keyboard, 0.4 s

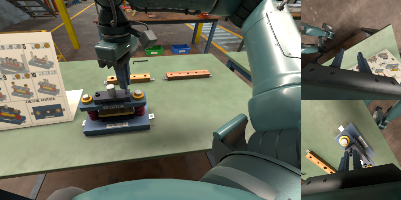R -73 214 303, 1 100 0, -33 0 -94, 12. L -496 143 31, 0 100 -1, -79 0 61, 40. Base. Head -32 43. Camera 381, 0 68 73, 100 0 0

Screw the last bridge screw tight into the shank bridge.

R> f10 x12
